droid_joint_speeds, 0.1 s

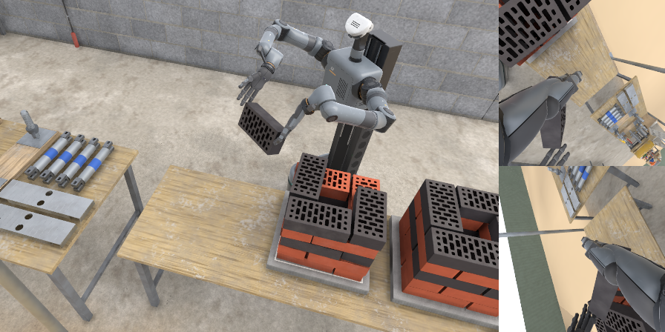R joints 106 50 -80 80 -96 29 -10, 685 112 603, 46 87 19, 61 -16 -78, 28, tips 58 103 74, 33 143 97, 6 153 102, -23 155 81. L joints 78 78 -48 63 -72 71 -38, 717 330 596, 80 -59 -10, -2 -20 98, 28, tips 58 -103 74, 33 -142 97, 6 -153 101, -23 -152 86. Torso joints 557. Base. Camera 1287 1261 1455, -32 -62 -72, -91 42 5

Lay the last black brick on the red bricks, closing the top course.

[0.00, 0.00, 0.00, 0.01, -0.01, 0.00, 0.01, 0.71, 0.000, 0.000, 0.000, 0.000, 0.000, 0.000, 0.000, 0.000, 0.000, 0.000, 0.000, 0.000, 0.00, 0.00, 0.00, 0.01, 0.00, 0.00, 0.00, 0.70, 0.000, 0.000, 0.000, 0.000, 0.000, 0.000, 0.000, 0.000, 0.000, 0.000, 0.000, 0.000, 0.000, -0.110, 0.000, 0.00]
